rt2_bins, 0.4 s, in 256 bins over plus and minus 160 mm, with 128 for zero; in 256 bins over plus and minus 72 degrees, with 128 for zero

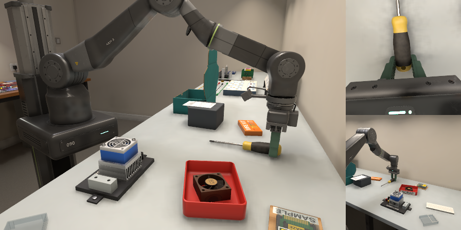R 716 230 816, 0 0 -100, -19 98 0, 32. Camera 853 -383 1089, -60 75 -29, 78 62 -1

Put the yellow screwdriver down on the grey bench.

0 128 128 128 128 128 128 147
